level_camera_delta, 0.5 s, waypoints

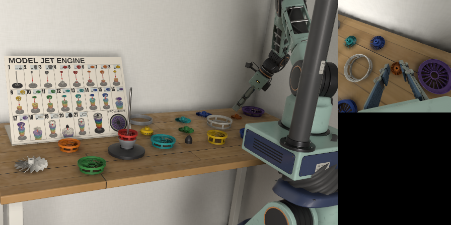R 360 477 1746, -46 87 19, 38 -1 93, 34. Base. Camera 1300, 3 30 95, 100 -10 0

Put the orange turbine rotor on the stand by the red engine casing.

R500529501500500500500 B500500500
